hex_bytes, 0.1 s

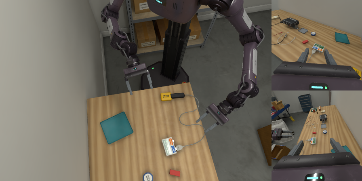R -37 855 377, 26 47 -84, -97 8 -25, 94. L 277 1000 223, -72 49 -49, -57 -2 82, 54. Camera 2046, -7 91 40, 100 7 0

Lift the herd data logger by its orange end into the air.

8C477E8BC7ED7C57E92528137BC85C7C27C083E82A
